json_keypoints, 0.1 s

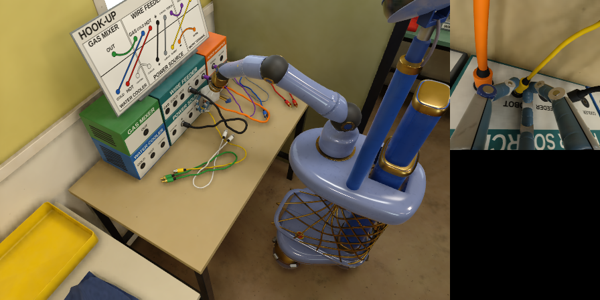R 696 59 870, 44 19 -88, 6 97 24, 9, tips 0 -18 149, 6 8 147, -3 8 146. Base. Camera -33 956 1911, 36 -53 -76, -85 -52 -4
{"arm": {"points": [642.6, 36.1, 975.5, 694.9, 44.7, 866.9, 696.6, 72.6, 873.8], "thumb": [0.0, -18.4, 149.2], "index": [6.2, 7.9, 146.6], "middle": [-3.4, 8.0, 146.0]}, "base": [0.0, 0.0, 0.000]}

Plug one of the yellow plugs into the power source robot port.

{"arm": {"points": [645.3, 37.7, 975.1, 698.2, 50.8, 867.7, 699.3, 70.2, 872.5], "thumb": [0.0, -19.9, 144.7], "index": [7.2, 4.4, 145.1], "middle": [-7.4, 4.5, 145.5]}, "base": [0.3, 0.0, 0.000]}
